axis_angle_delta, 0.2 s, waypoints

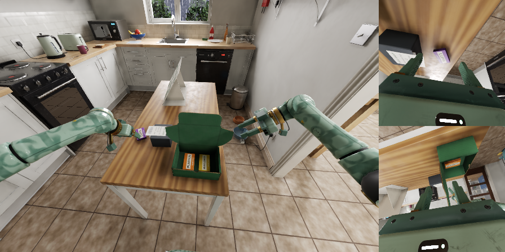R 576 -190 196, -1 76 -65, -100 1 2, 50. L 562 355 120, 46 0 -89, 1 100 0, 90. Base. Camera 158 8 595, 73 7 -68, 10 -100 0

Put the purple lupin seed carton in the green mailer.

right position: 0.0 0.0 0.0
left position: 3.0 3.5 -0.6; rotation: 0.10 -1.00 0.00 2.0
base: 0.0 0.0 0.0
